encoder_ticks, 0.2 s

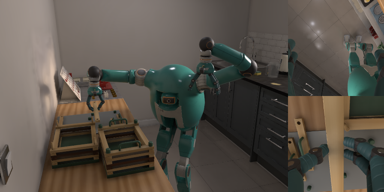R joints 85 84 -40 103 96 -106 89, 484 -346 990, 2 -3 -100, 68 -74 4, 20, tips 0 -19 145, 12 18 146, -12 18 146. L joints 140 92 -77 103 -58 115 -41, 399 313 1169, 0 0 -100, 0 -100 0, 126, tips 0 75 145, 12 -74 147, -12 -74 147. Torso joints 412. Base. Camera 1659 639 1552, -84 -45 -31, -47 88 -2
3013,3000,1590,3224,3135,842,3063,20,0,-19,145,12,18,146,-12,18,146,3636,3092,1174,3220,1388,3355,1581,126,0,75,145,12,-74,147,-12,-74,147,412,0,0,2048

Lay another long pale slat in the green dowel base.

3120,2922,1487,3125,3108,852,3057,5,0,10,130,12,-4,137,-12,-5,137,3639,3093,1176,3219,1389,3357,1581,126,0,75,145,12,-74,147,-12,-74,147,411,0,0,2048
